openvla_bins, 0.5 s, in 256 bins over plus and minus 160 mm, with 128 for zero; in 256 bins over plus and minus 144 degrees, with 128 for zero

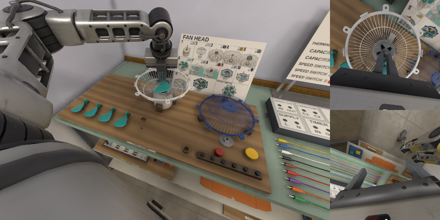R 398 247 69, 0 68 73, -96 22 -20, 110. L -10 -143 520, 1 39 92, 100 3 -3, 10. Base. Head 32 47. Camera 477, 0 -68 -73

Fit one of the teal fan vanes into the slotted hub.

128 128 128 128 128 128 255 128 135 135 128 128 128 1 128 128 128 128 128
